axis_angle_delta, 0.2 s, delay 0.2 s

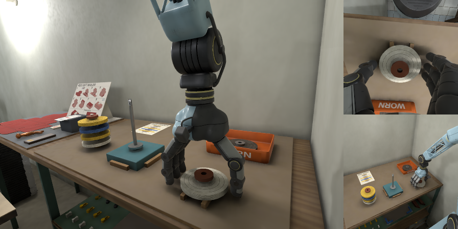R 575 -157 38, 0 0 -100, 0 100 0, 125, tips 0 -75 176, 30 73 178, 0 73 178, -30 73 178. Base. Camera 230 -311 278, 81 54 -22, 54 -84 -7

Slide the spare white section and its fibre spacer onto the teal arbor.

position: 0.0 0.0 0.1; rotation: 0.01 -0.01 -1.00 0.7; gripper: 9.8; thumb: 0.0 1.3 0.0; index: 0.0 -1.6 0.0; middle: 0.0 -1.6 0.0; ring: 0.0 -1.6 0.0
base: 0.0 0.0 0.0
